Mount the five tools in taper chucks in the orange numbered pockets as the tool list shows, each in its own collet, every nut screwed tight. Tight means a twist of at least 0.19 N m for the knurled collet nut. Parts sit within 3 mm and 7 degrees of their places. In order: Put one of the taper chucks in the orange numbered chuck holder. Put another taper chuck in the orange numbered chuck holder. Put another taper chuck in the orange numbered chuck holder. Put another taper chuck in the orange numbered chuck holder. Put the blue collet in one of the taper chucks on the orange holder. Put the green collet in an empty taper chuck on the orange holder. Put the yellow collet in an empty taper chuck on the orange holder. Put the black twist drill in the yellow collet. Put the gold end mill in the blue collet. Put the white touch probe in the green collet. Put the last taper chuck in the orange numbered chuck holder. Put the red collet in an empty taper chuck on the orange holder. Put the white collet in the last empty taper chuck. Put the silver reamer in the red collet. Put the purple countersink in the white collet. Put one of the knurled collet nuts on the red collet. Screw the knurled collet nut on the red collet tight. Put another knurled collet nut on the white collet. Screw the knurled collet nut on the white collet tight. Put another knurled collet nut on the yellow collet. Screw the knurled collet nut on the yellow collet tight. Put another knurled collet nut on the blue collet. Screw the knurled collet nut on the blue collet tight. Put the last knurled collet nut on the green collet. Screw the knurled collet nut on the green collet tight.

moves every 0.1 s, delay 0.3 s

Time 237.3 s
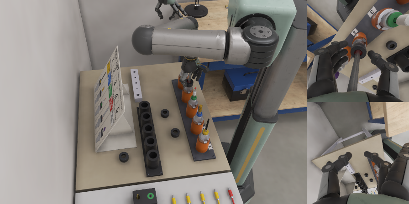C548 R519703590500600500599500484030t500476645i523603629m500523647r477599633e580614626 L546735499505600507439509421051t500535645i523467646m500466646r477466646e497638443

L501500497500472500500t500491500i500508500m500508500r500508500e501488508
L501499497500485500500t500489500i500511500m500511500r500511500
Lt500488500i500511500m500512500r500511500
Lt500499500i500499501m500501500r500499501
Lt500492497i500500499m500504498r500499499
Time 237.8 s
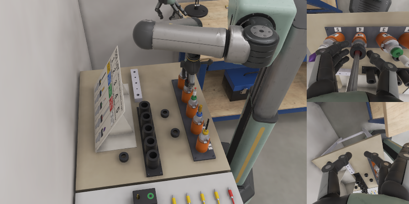C548 R519703590500600500599500484030t500476645i523603629m500523647r477599633e580614626 L546736499499600508508508401041t500530645i523472646m500471646r477471646e497635447

L501500499500502500500t500484494i500503498m500509497r500503499
L501500498500513500500t500478491i500508497m500513496r500508497
L500500498501526500500t500480492m500514496
L500500499501539500500t500480492i500507498m500519495r500507498
L500500500500548500500i500505499m500521495e499491499
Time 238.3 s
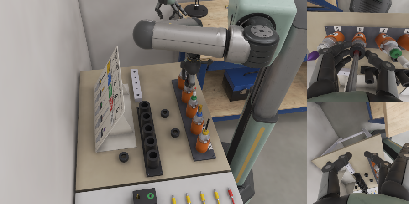C548 R519703590500600500599500484030t500476645i523603629m500523647r477599633e580614626 L546736498500600508506508401036t500525644i523479645m500472647r477477646e497635447

L500499501500553500500t500481494r500506499
L500499501500553500500r500505499
L500500501500553500500e502488508
L500500501500554499500
L501499502500554499500
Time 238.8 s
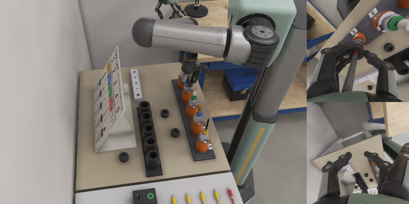C548 R519703590500600500599500484030t500476645i523603629m500523647r477599633e580614626 L546736498506600506431508428035t500523644i523483644m500471647r477482645e497632445

L502499502501553500500e506487517
L502500502501554500500
L502499501500553500500e508485520
L503499501500554500500
L503500501500554500500
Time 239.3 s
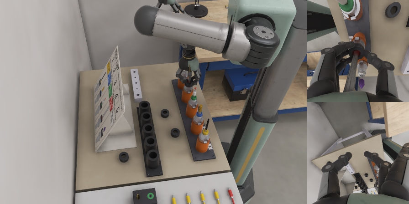C548 R519704590500600500599500484030t500476645i523603629m500523647r477599633e580615626 L545736499508600498402508521035t500523644i523483644m500471647r477482645e499625452

L503499500500553499500e508496516
L504499500500553499500e505501512
L504500499500553500500e502507508
L503500499501551500500m500522494r500503499e500510503
L503499498500541500500e499511501
